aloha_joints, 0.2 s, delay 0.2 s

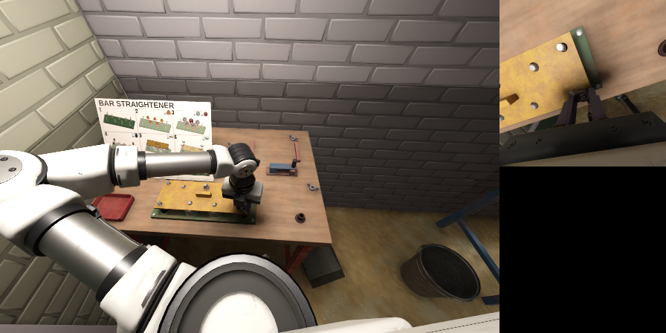R joints -63 106 100 141 87 72 -56, 545 -29 78, 0 0 -100, -33 -94 0, 22. Torso joints 640. Base. Camera 247 -10 628, 64 -9 -76, -13 -99 0
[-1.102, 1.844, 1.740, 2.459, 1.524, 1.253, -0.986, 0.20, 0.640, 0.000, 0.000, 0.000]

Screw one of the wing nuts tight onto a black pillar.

[-1.102, 1.839, 1.742, 2.459, 1.529, 1.255, -0.762, 0.00, 0.640, 0.000, 0.000, 0.000]
